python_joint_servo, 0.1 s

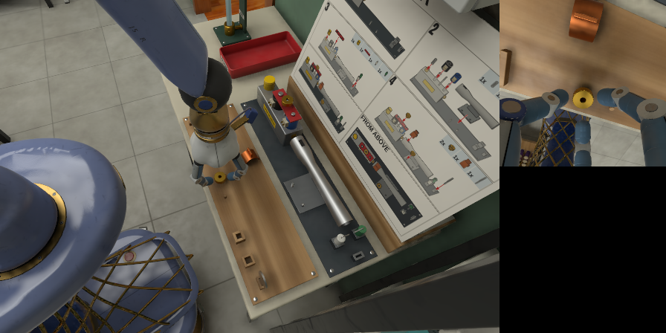R joints -8 29 -19 130 24 24 82, 405 -50 39, 0 0 -100, -37 -93 0, 36, tips 0 -26 147, 23 13 147, -22 13 147. Torso joints 543. Base. Camera 278 -332 593, 29 40 -87, 82 -57 2
arm.servo_j([-0.147, 0.512, -0.333, 2.261, 0.413, 0.421, 1.429])
arm.gripper.move(0.036)
arm.move_thumb(0.000, -0.026, 0.147)
arm.move_index(0.023, 0.013, 0.147)
arm.move_middle(-0.022, 0.013, 0.147)
torso.move(0.543)
base.move(0.000, 0.000, 0.000)

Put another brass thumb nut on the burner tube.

arm.servo_j([-0.146, 0.518, -0.329, 2.258, 0.416, 0.418, 1.428])
arm.move_middle(-0.023, 0.014, 0.147)
